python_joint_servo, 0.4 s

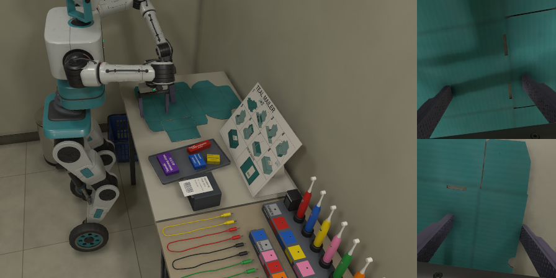R joints 96 15 -117 111 84 -64 1, 356 -35 815, 4 1 -100, -100 -9 -4, 111. L joints 100 24 -124 103 84 -58 86, 457 111 816, 14 2 -99, -10 100 0, 119. Torso joints 357. Base. Camera 138 -1569 1997, 24 72 -65, 97 -24 9
right.servo_j([1.676, 0.269, -2.047, 1.939, 1.461, -1.115, 0.020])
right.gripper.move(0.111)
left.servo_j([1.754, 0.412, -2.164, 1.791, 1.473, -1.018, 1.495])
left.gripper.move(0.119)
torso.move(0.357)
base.move(0.000, 0.000, 0.000)

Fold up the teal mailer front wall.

right.servo_j([1.711, 0.279, -2.004, 1.889, 1.521, -1.152, -0.046])
right.gripper.move(0.109)
left.servo_j([1.720, 0.373, -2.184, 1.763, 1.452, -1.016, 1.495])
left.gripper.move(0.120)
torso.move(0.356)
